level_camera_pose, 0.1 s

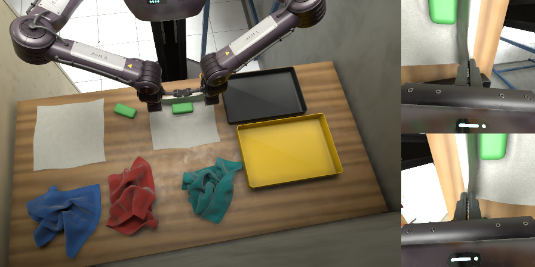R -140 950 469, -5 94 34, 14 34 -93, 2. L 57 949 499, -6 94 35, -14 -35 93, 2. Base. Camera 1012, 3 94 33, 100 -3 0
R465737367495594534514534407002 L514737375494594535486465593002 B500500500

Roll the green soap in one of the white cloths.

R465737364494590542513543410005 L515737371493590543486457589000
